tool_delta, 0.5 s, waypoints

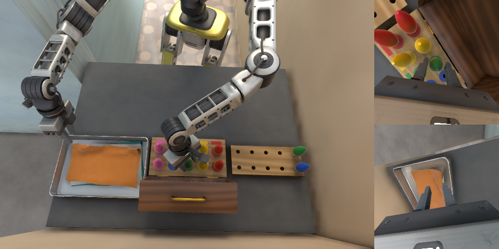R -389 672 222, -1 95 -32, 2 32 95, 28. L 22 703 134, 21 95 -23, -74 0 -67, 41. Base. Camera 1561, 2 93 37, 100 -2 0

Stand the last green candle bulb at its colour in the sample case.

R500500500 L531484443505500484500 B500500500
